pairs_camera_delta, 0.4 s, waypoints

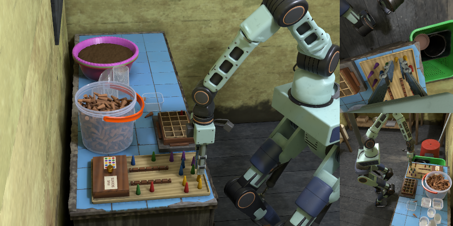R 98 174 1651, -2 84 54, 14 54 -83, 20. Base. Camera 1109, 3 -84 -54

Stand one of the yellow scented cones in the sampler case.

position x=+0 y=+12 z=+8 rotation rx=+0.1 ry=-0.6 rz=+0.8 | base forward=+0 left=+0 turn_left=+0.0
